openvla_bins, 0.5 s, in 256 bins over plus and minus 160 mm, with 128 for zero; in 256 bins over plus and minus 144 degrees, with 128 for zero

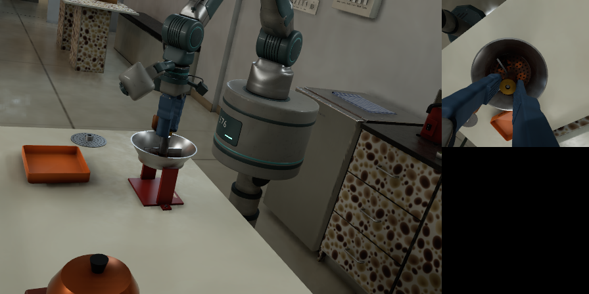R -143 -39 1145, -22 91 35, -35 26 -90, 28. Camera 580, 22 -91 -35

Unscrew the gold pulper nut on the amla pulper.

140 129 131 140 79 109 0
